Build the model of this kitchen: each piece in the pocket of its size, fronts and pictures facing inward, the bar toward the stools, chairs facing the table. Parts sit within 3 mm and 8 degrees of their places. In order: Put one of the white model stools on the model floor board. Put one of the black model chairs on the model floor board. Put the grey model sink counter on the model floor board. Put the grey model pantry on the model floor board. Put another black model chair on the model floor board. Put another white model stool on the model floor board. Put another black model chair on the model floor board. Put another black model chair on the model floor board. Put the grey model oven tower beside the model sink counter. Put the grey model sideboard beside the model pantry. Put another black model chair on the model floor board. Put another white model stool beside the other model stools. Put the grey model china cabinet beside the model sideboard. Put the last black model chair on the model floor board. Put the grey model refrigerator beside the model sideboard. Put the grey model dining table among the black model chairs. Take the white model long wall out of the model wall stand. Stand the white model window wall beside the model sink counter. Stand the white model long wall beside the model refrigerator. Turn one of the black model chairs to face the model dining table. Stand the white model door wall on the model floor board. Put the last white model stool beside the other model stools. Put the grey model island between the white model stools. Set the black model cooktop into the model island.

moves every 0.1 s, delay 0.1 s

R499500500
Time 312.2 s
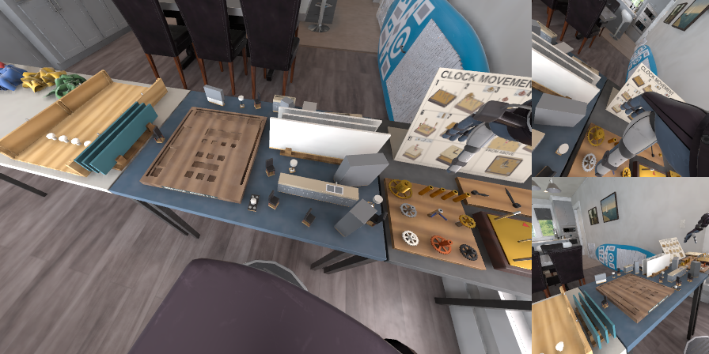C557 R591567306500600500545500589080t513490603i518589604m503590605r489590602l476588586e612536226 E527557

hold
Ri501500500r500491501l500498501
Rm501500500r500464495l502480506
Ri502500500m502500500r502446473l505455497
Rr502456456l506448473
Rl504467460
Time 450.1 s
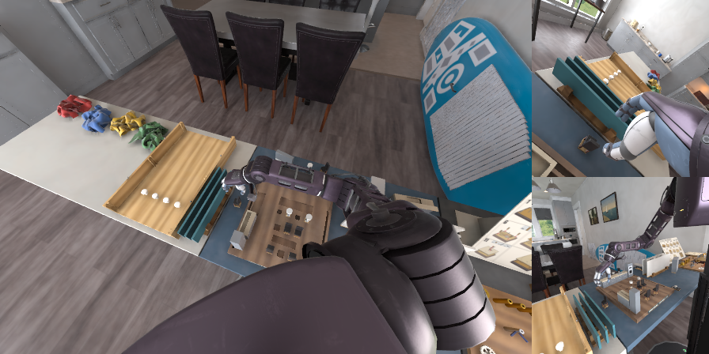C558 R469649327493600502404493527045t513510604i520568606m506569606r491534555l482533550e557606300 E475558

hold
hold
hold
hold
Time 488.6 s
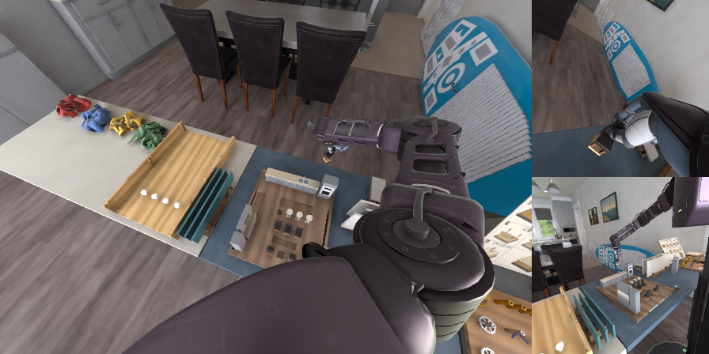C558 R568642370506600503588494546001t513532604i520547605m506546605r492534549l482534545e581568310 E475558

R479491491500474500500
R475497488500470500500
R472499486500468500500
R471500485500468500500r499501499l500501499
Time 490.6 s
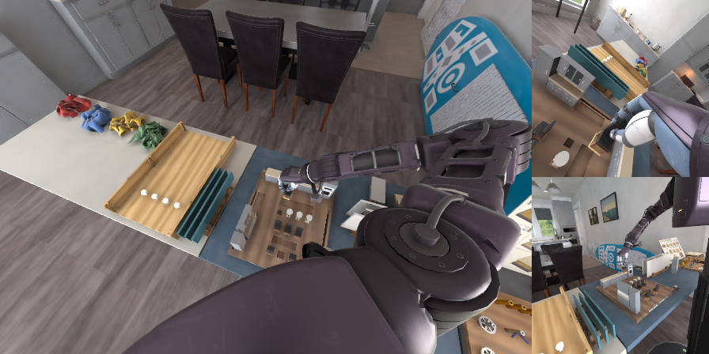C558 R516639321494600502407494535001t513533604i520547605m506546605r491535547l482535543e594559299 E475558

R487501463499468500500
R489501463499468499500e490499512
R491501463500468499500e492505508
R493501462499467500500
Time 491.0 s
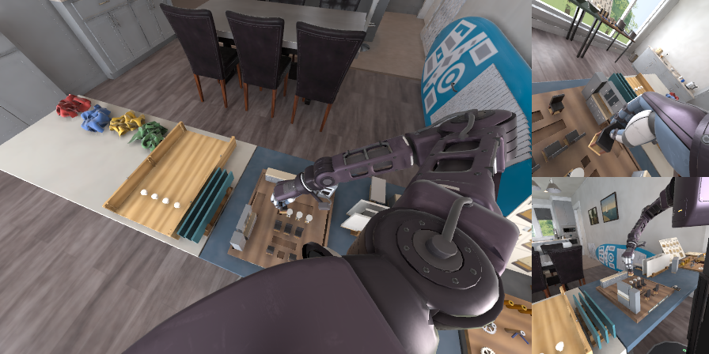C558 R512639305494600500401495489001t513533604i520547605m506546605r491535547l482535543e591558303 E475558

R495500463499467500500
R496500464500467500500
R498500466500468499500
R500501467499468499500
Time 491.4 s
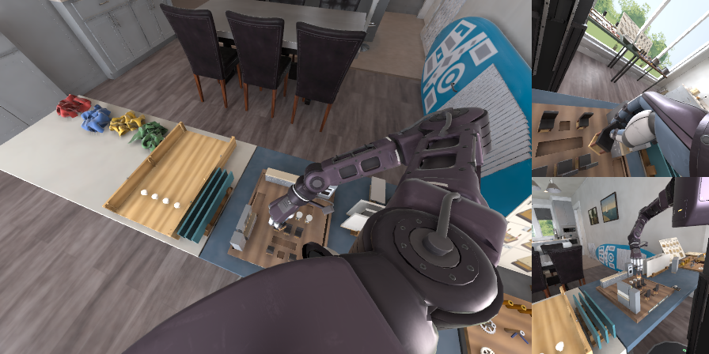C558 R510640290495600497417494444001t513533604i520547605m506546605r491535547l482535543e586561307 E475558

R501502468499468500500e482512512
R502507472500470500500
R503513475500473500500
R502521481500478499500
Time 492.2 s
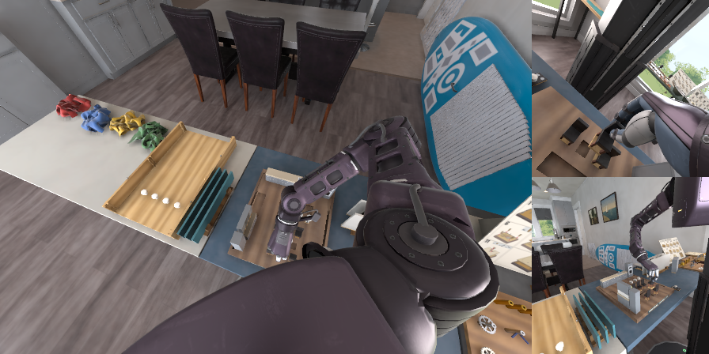C558 R512656272498600494470494405001t513533604i520547605m506546605r491535547l482535543e568573317 E475558

R500524499e491512499
R500512499
hold
R499500500
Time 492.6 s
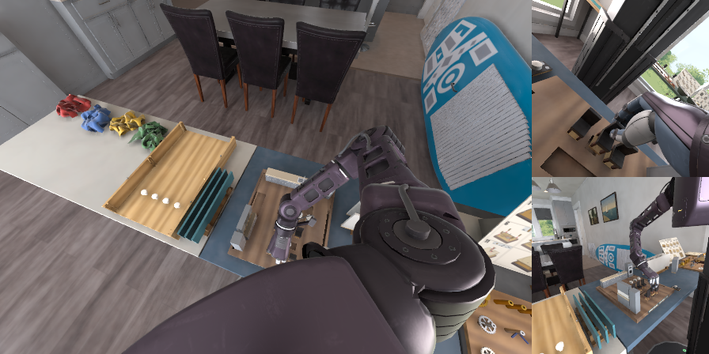C558 R512665272499600494471494404001t513533604i520547605m506546605r491535547l482535543e563580316 E475558

hold
R499500500
R500503500500500499500
R500507500499501498500
R499507499
R498504498
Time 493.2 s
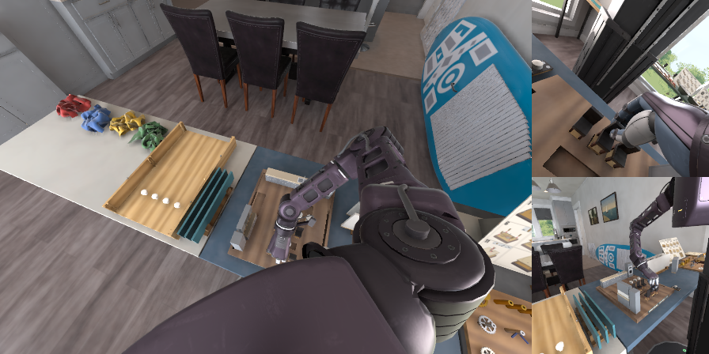C558 R513666272500600494470494405001t513533604i520547605m506546605r491535547l482535543e563581316 E475558

R498503498
R499503499
hold
hold
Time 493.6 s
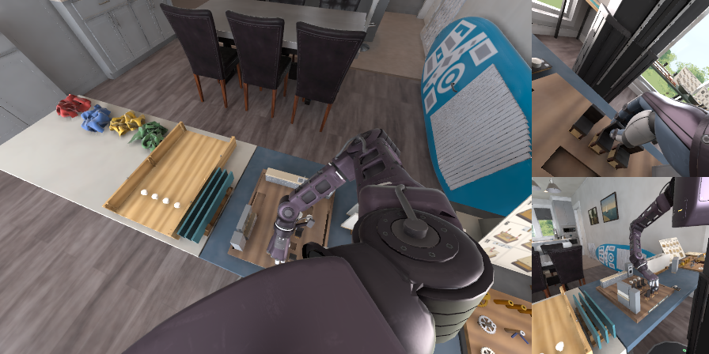C558 R512668272500600493470494405001t513533604i520547605m506546605r491535547l482535543e562582316 E475558

hold
R499502499t501506498i499497499m500497499
R499503499t500501500i500499500m500499500
Rt500498500i500502500m500502500
R500501500t500496500i500504500m500504500
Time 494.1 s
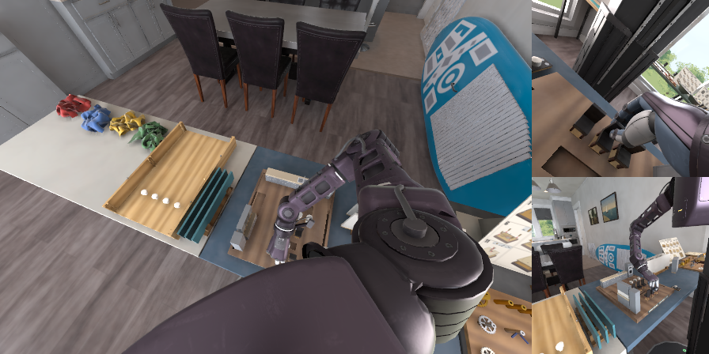C558 R512669272500600493470494405003t513532605i520547606m506547606r491535547l482535543e562583316 E475558

Rt500495500i500506500m500506500r500500501l500500501
Rt500495500m500505500r500499505l501498504
Rt500497500i500502500l500499503
R499499499t500500499i500499500m499500500r500499503l501498504
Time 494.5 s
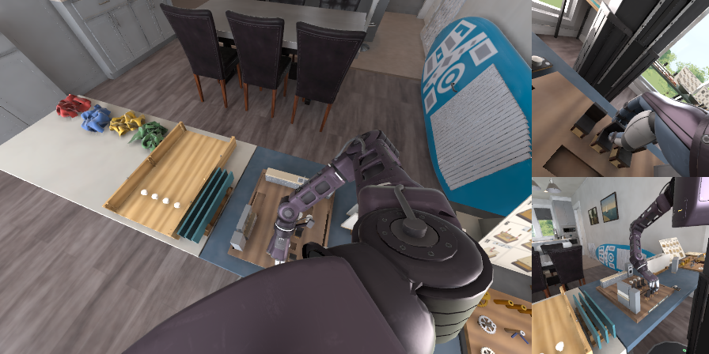C558 R512669272500600493470494405013t513527605i520552606m506552606r491535548l482535544e562583316 E475558

R499490499t500489500i499511500m499511500r500500502l500500502
R499476499t500480500i500520500m500520500
R499472499r500500502l500500501
R499476499m500510499l500500501
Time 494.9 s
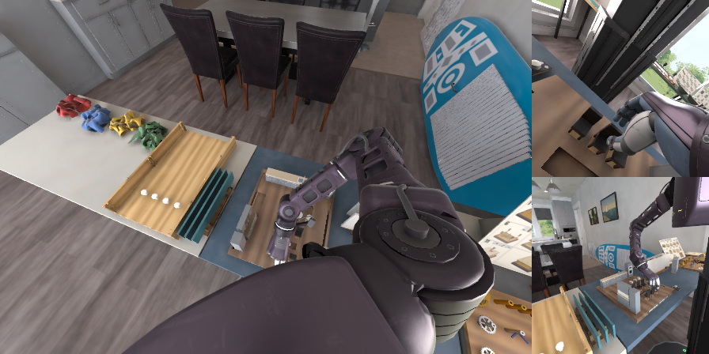C558 R512664272500600493470494405032t513518605i520562606m505562606r491534552l482534548e563580316 E475558

R499485500r500500502l500500501
Rr500500502l500500501
hold
R499500499
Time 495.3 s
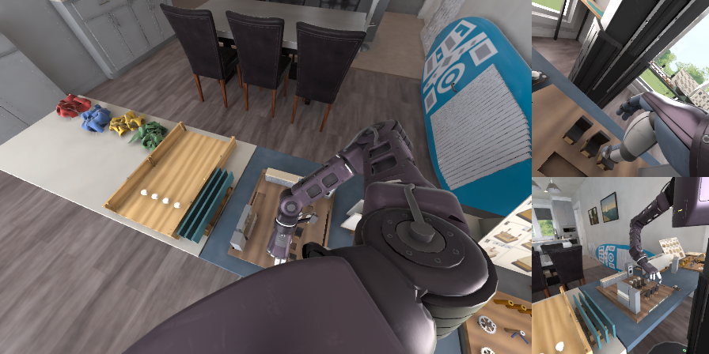C558 R512657272500600493470494405053t513506604i520572606m505572605r491534554l482534549e566576317 E475558

hold
R500497499e498495502
R500490499e498488502
R499482499e500482501
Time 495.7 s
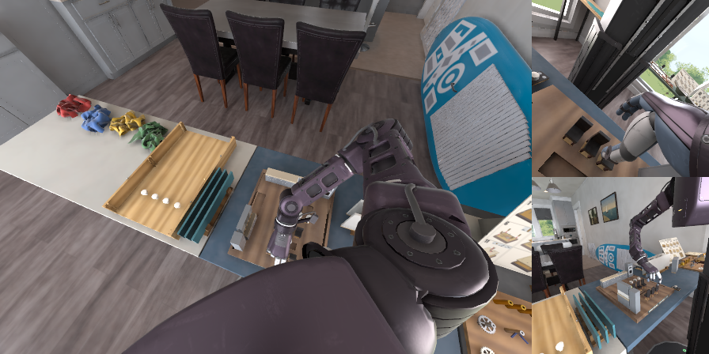C558 R512657272500600493470494405054t512506604i520572606m505572605r491534555l482534549e565576317 E475558

R499476499e502479500
R499477499e502479499
R499479500e501479499
R499481500e499479500
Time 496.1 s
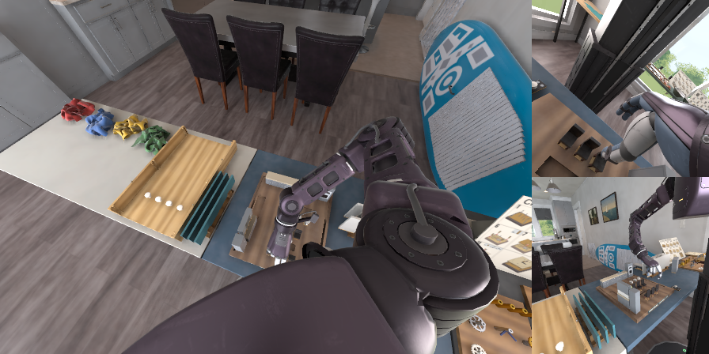C558 R512656272500600493470494405054t512506604i520572606m505572605r491534555l482534549e566576318 E475558

R499487499e498484500
hold
hold
hold
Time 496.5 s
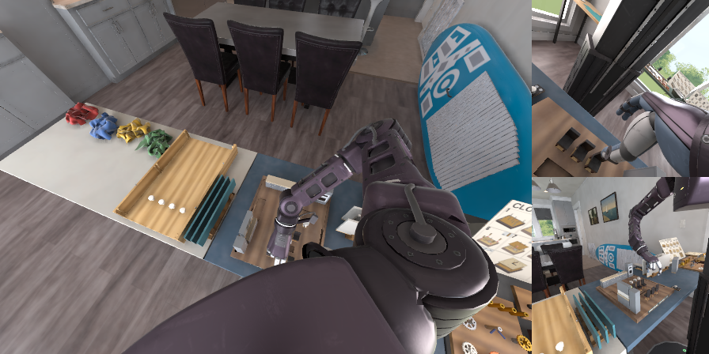C558 R512658272500600493470494405054t512506604i520572606m505572605r491534555l482534549e565576318 E475558

hold
hold
B498498498
B492492493
B483483484
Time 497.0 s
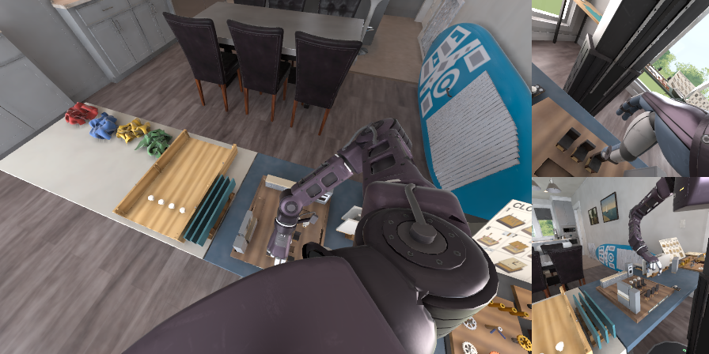C558 R512657272500600493470494405054t512506604i520572606m505572605r491534555l482534549e565576317 E475558

B474473476
B467466469
B460460463
B457457460
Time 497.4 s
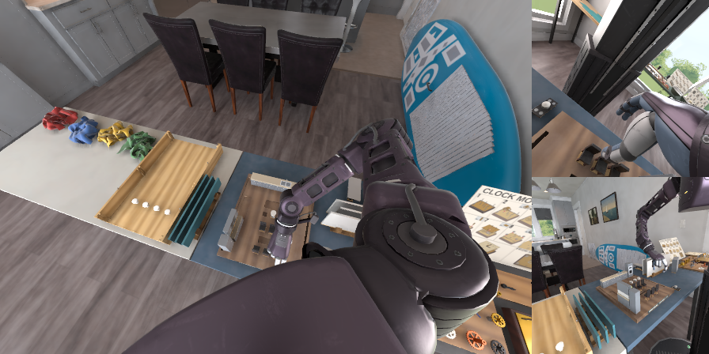C558 R513657271501600493470494405054t512506604i520572606m505572605r491534555l482534549e566575317 E475558

B456456459
B457457460
B460460463
B466466468
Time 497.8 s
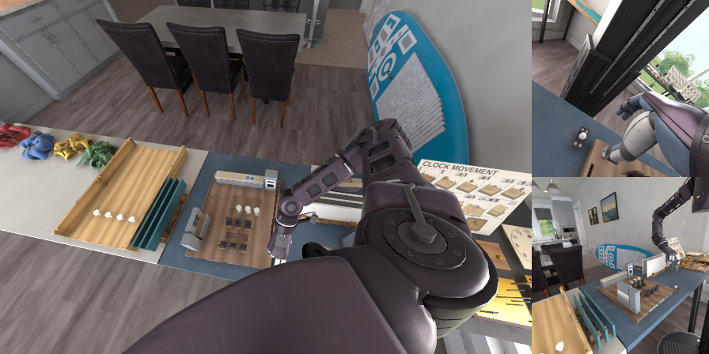C558 R512657272500600493470494405054t512506604i520572606m505572605r491534555l482534549e564576317 E475558

B474473475
B483482484
B492492492
hold
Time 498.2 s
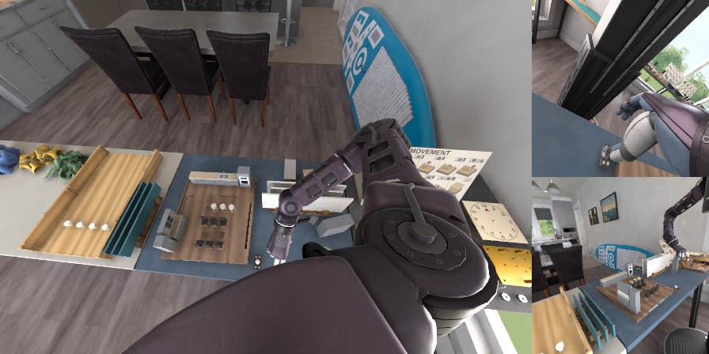C558 R511657272500600494470494405054t513506604i520572606m505572605r491534555l482534549e562576318 E475558

hold
hold
hold
hold
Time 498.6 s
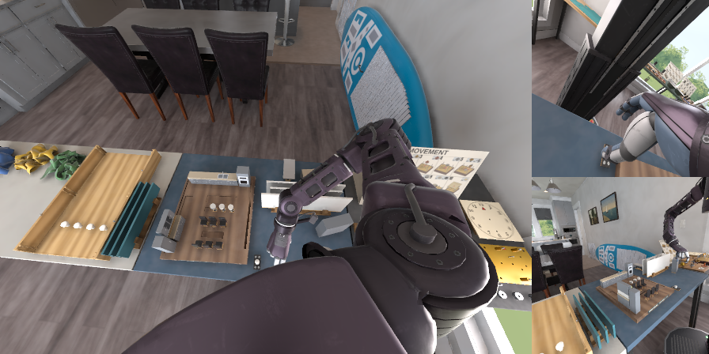C558 R512657272500600493470494405054t513506604i520572606m505572605r491534555l482534549e566576317 E475558

hold
hold
hold
hold
